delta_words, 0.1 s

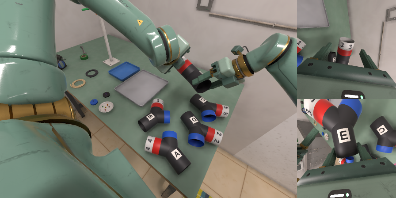R 203 303 359, -58 76 30, 82 56 16, 61. L 110 241 431, 40 56 72, 65 -73 21, 88. Camera 508, 0 73 68, 100 0 0

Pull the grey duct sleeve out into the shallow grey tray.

R right 0 tipaway 0 close 10 L right 3 down 6 away 8
